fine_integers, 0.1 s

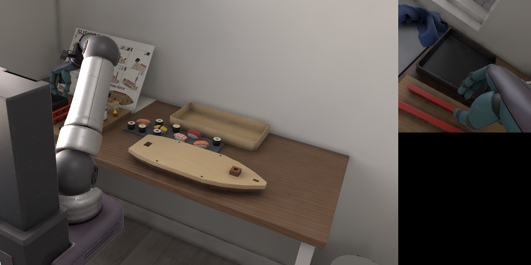R 499 475 116, -14 -1 -99, -3 100 0, 25, tips 15 27 124, 24 67 125, 7 67 125, -10 40 66, -21 39 60. Base. Camera -534 -589 721, 81 37 -46, 46 -88 10
49927,47507,11617,510,-29983,80,2518,1515,2674,12449,2362,6692,12520,664,6691,12513,-1011,4030,6588,-2136,3909,5962,0,0,0

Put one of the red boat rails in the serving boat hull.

49977,48167,6761,488,-30021,15,2535,1515,2652,12452,2357,6710,12524,692,6700,12532,-1017,4035,6568,-2111,3892,5969,-15,10,-1
